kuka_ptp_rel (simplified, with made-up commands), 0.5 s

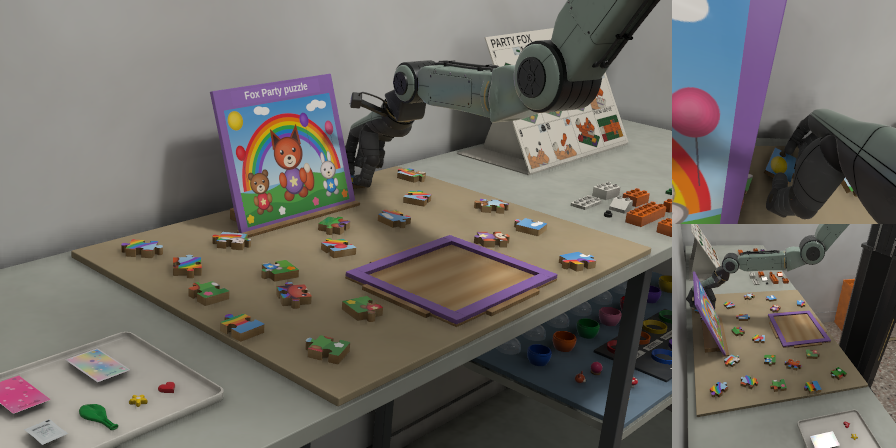R joints 35 27 56 -1 -44 21, 659 -376 22, 17 13 -98, 61 -79 0, 20, tips 22 28 129, 23 82 131, 8 52 83, -13 49 74. Torso joints 771. Base. Camera 6 1260 585, 36 -87 -35, -91 -41 6

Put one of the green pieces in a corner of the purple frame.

PTP_REL {A1 0.47, A2 -9.82, A3 21.16, A4 -3.81, A5 -11.38, A6 5.84}
GRIP(5.1)
SET_middle({middle_x 0.0, middle_y 0.4, middle_z -5.2})
SET_ring({ring_x 0.0, ring_y 1.3, ring_z -4.1})
